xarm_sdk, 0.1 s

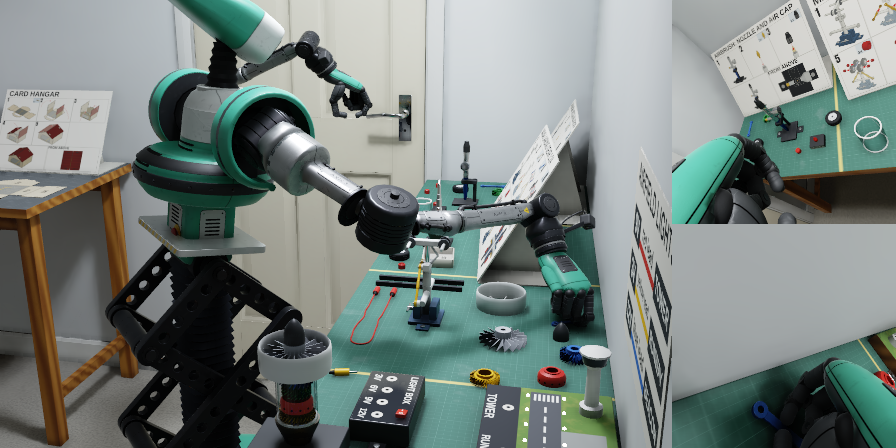R 474 -598 -5, -1 -1 -100, -16 -99 1, 0, tips 17 35 106, 19 55 107, 6 44 63, -10 41 57, -21 40 52. L 482 216 268, 1 -1 -100, -97 26 -1, 10, tips 17 -29 106, 18 -65 108, 6 -43 74, -10 -40 66, -22 -39 60. Base. Camera -563 -1585 617, 46 84 -29, 87 -49 -2
right.set_servo_cartesian([474.0, -598.4, -4.5, 179.6, 0.6, -9.1])
right.set_gripper_position(0)
right.move_thumb(17.3, 35.2, 105.8)
right.move_index(19.2, 54.9, 107.2)
right.move_middle(6.4, 43.6, 63.3)
right.move_ring(-10.1, 40.6, 57.0)
right.move_little(-21.1, 40.3, 51.8)
left.set_servo_cartesian([482.2, 215.8, 268.0, -179.4, -0.4, -105.2])
left.set_gripper_position(87)
left.move_thumb(17.1, -29.0, 105.9)
left.move_index(17.9, -64.7, 107.8)
left.move_middle(5.8, -43.0, 74.4)
left.move_ring(-10.3, -39.8, 65.8)
left.move_little(-21.8, -38.7, 59.6)
base.move(0.0, 0.0, 0.0)

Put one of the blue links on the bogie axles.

right.set_servo_cartesian([474.2, -598.4, 28.1, 179.7, 0.7, -9.0])
right.move_thumb(18.2, 39.7, 104.0)
right.move_index(19.7, 51.2, 105.6)
right.move_middle(6.4, 45.6, 62.4)
right.move_ring(-10.1, 42.5, 56.0)
right.move_little(-21.1, 41.3, 50.9)
left.set_servo_cartesian([482.5, 215.7, 266.1, -179.4, -0.4, -105.2])
left.set_gripper_position(89)
left.move_thumb(17.4, -29.0, 105.9)
left.move_index(17.6, -64.3, 107.9)
left.move_middle(6.2, -43.1, 74.1)
left.move_ring(-10.3, -39.7, 65.7)
left.move_little(-21.4, -39.2, 59.2)
base.move(0.1, 0.1, 0.0)
